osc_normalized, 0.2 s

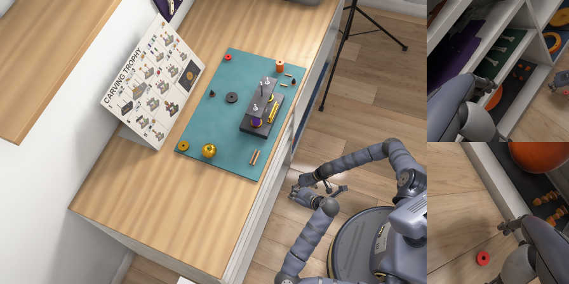R 475 -258 59, 0 -1 -100, 85 53 0, 96, tips 15 -12 123, 23 106 124, 6 104 125, -10 40 66, -21 39 59. L 429 -46 502, 0 0 -100, -91 42 0, 96, tips 15 12 123, 21 -106 124, 4 -106 125, -13 -107 122, -28 -104 102. Base. Camera 371 502 2114, 30 -36 -88, -90 -41 -13

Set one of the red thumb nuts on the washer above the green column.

[0.000, 0.000, 0.000, 0.000, 0.000, 0.000, -1.00, 0.000, 0.000, 0.000, 0.000, 0.000, 0.000, 0.000, 0.000, 0.000, 0.000, 0.000, 0.000, 0.000, 0.000, 0.000, 0.000, 0.000, 0.000, 0.000, 0.000, 0.000, -1.00, 0.000, 0.000, 0.000, 0.000, 0.000, 0.000, 0.000, 0.000, 0.000, 0.000, 0.000, 0.000, 0.000, 0.000, 0.000, 0.000, 0.000, 0.000]
